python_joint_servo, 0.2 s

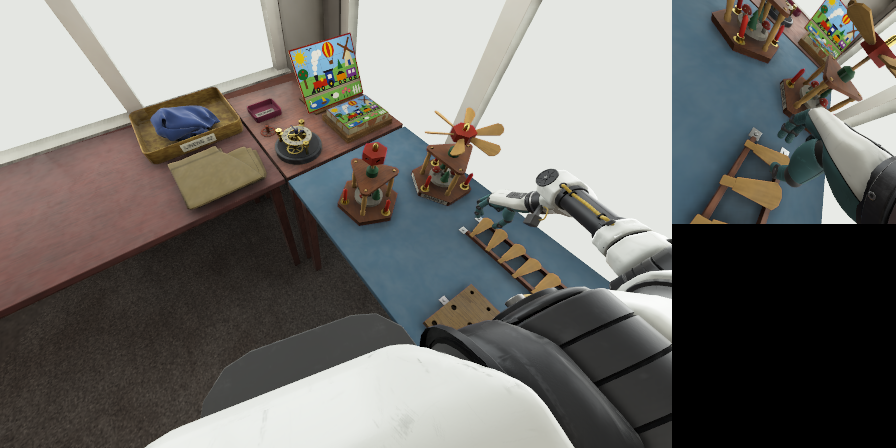R joints -10 67 67 104 -46 -57, 334 -624 67, 0 0 -100, 96 30 0, 40, tips 15 20 124, 24 74 125, 6 74 125, -10 40 66, -21 39 60. Torso joints 442. Base. Camera 57 -30 732, 52 -18 -83, -32 -95 0
arm.servo_j([-0.174, 1.165, 1.165, 1.819, -0.809, -0.992])
arm.gripper.move(0.040)
arm.move_thumb(0.015, 0.020, 0.124)
arm.move_index(0.024, 0.074, 0.125)
arm.move_middle(0.006, 0.074, 0.125)
arm.move_ring(-0.010, 0.040, 0.066)
arm.move_little(-0.021, 0.039, 0.060)
torso.move(0.442)
base.move(0.000, 0.000, 0.000)

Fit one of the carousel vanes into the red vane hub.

arm.servo_j([-0.128, 1.120, 1.126, 1.771, -0.832, -1.011])
arm.gripper.move(0.039)
